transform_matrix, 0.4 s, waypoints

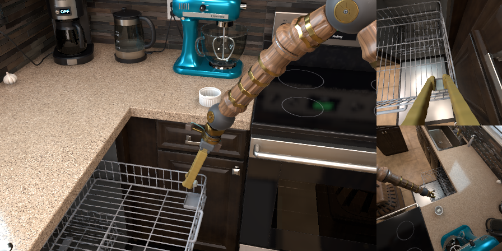R 376 882 696, 1 34 -94, 100 -1 0, 24. Camera -734 638 1667, 82 18 -54, 22 -98 0
matrix: 0.003 1.000 0.006 0.376 0.940 -0.005 0.340 0.882 0.340 0.004 -0.940 0.696; gripper: 0.024

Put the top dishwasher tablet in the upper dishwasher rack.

matrix: 0.006 1.000 0.005 0.377 0.936 -0.008 0.352 0.880 0.352 0.002 -0.936 0.635; gripper: 0.021
